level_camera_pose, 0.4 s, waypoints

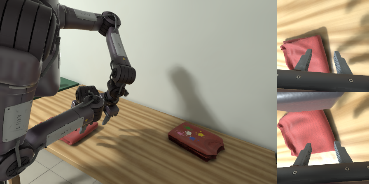R -204 491 767, -24 89 38, 61 45 -66, 52. L -119 485 845, -30 89 33, 61 45 -65, 51. Base. Camera 581, 4 37 93, 99 -12 0
R449623442476589538561545434052 L470621461470589533561545435051 B500500500

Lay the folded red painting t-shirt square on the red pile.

R450627441468585543563553443042 L469625462462585535564552443044
